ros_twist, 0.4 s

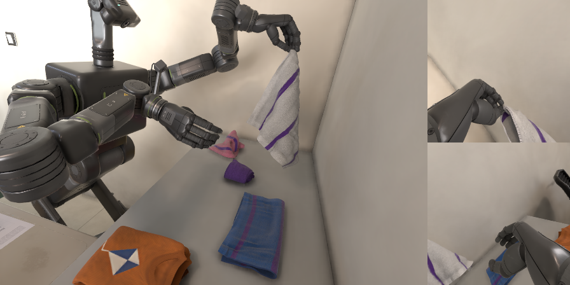R 465 -35 1091, 62 69 -38, 74 -67 0, 40, tips 15 19 124, 21 74 126, 4 74 126, -13 75 122, -28 76 109. L 589 198 1302, 57 31 -76, -67 -36 -64, 0, tips 14 -46 122, 20 -59 126, 4 -51 123, -13 -51 122, -27 -53 109. Base. Camera 715 -563 1304, -38 83 -40, 89 45 9

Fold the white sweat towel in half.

right_twist: {linear: {x: 0.000, y: 0.000, z: 0.000}, angular: {x: 0.00, y: 0.00, z: 0.00}}
right_gripper: {position: 0.040}
right_thumb: {thumb_x: 0.000, thumb_y: 0.000, thumb_z: 0.000}
right_index: {index_x: 0.000, index_y: 0.000, index_z: 0.000}
right_middle: {middle_x: 0.000, middle_y: 0.000, middle_z: 0.000}
right_ring: {ring_x: 0.000, ring_y: 0.000, ring_z: 0.000}
right_little: {little_x: 0.000, little_y: 0.000, little_z: 0.000}
left_twist: {linear: {x: 0.016, y: -0.032, z: 0.000}, angular: {x: 0.00, y: -0.01, z: 0.25}}
left_gripper: {position: 0.000}
left_thumb: {thumb_x: -0.001, thumb_y: -0.002, thumb_z: -0.002}
left_index: {index_x: 0.000, index_y: 0.000, index_z: 0.000}
left_middle: {middle_x: 0.000, middle_y: 0.000, middle_z: 0.000}
left_ring: {ring_x: 0.000, ring_y: 0.000, ring_z: 0.000}
left_little: {little_x: 0.000, little_y: 0.002, little_z: 0.000}
cmd_vel: {linear: {x: 0.000, y: 0.000}, angular: {z: 0.000}}
